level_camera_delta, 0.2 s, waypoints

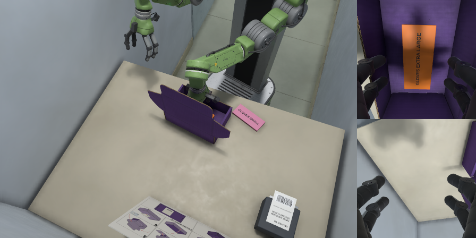R -218 852 767, -22 93 -29, 78 0 -62, 90, tips 18 -53 147, 18 53 147, -18 52 147, -18 -53 147. L 10 996 571, 0 100 0, -53 0 -85, 89, tips 19 53 146, 18 -53 146, -18 -53 146, -18 53 146. Base. Camera 1080, -6 88 46, 100 7 0

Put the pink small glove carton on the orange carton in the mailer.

R500500500500500500499t500500500i500500500m500501500r500500500 L505469511499508501501t500500500i500500500m500500500r500500500 B500500500
